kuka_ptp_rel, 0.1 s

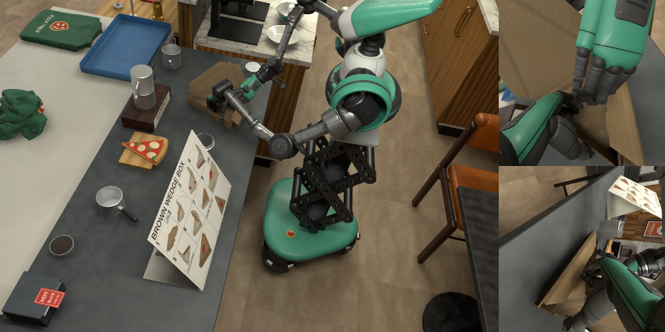R joints 100 44 -127 122 16 -40 21, 467 -80 932, 68 -24 -69, 17 97 -17, 96, tips 17 -10 122, 21 102 125, 4 106 125, -12 107 122, -28 103 103. L joints 47 15 -43 78 52 -79 -28, 518 18 904, -7 15 -99, -40 90 16, 70, tips 11 -3 124, 21 -91 125, 4 -87 125, -12 -84 122, -28 -85 109. Torso joints 330. Base. Camera 299 1255 2096, 3 -64 -77, -98 -17 10

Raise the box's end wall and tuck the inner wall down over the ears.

R: PTP_REL {A1 -1.35, A2 2.95, A3 1.07, A4 0.76, A5 -3.81, A6 3.18, A7 0.94}
R: GRIP(95.4)
L: PTP_REL {A1 0.00, A2 -0.01, A3 -0.03, A4 0.06, A5 -0.04, A6 -0.02, A7 0.06}
L: GRIP(68.8)
